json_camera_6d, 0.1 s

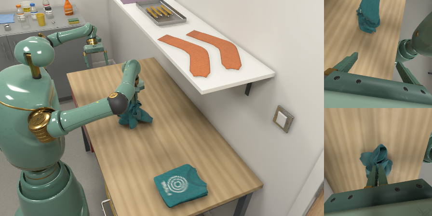R -149 -36 1558, 1 77 64, -83 37 -42, 5. L -395 -267 1769, 21 97 10, -88 23 -41, 110. Base. Camera 1142, 3 -78 -62
{"right": {"position": [-0.149, -0.036, 1.558], "rotation": [0.560, 0.524, -0.642, -0.828, 0.366, -0.424], "gripper": 0.005}, "left": {"position": [-0.395, -0.267, 1.769], "rotation": [0.421, 0.007, -0.907, -0.883, 0.230, -0.408], "gripper": 0.110}, "base": [0.000, 0.000, 0.000]}

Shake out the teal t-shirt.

{"right": {"position": [-0.164, -0.065, 1.523], "rotation": [0.552, 0.520, -0.652, -0.832, 0.397, -0.388], "gripper": 0.000}, "left": {"position": [-0.395, -0.267, 1.769], "rotation": [0.421, 0.007, -0.907, -0.883, 0.230, -0.408], "gripper": 0.110}, "base": [0.000, 0.000, 0.000]}
